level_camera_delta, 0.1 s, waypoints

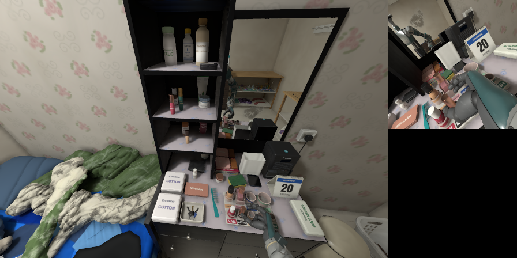R 239 641 279, -62 40 68, 75 3 66, 40, tips 15 19 125, 24 74 125, 6 75 125, -10 40 66, -21 40 59. Base. Head -15 34. Camera 978, 0 56 83, 100 0 0

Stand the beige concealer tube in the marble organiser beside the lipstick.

R510492489501500500499t500500500i500499500m501499500r500500500l500500500 B500500500 E498500
